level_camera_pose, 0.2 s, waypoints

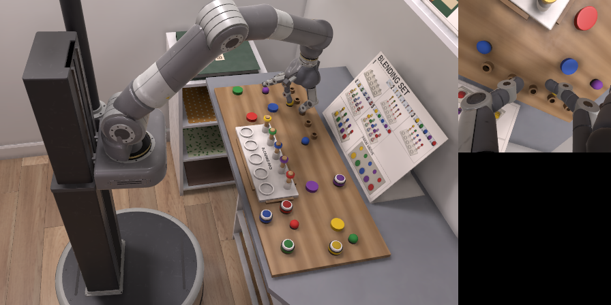R 300 998 1182, -2 100 3, -67 -4 74, 35, tips 0 -31 176, 30 124 157, 0 28 178, -30 124 157. Base. Camera 1098, 5 73 68, 100 -7 0
R575750546498600503433496574035t500500500i500500500m500500500r500500500 B500500500

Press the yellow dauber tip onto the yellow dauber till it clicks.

R575747553498600504438496579036i500500501
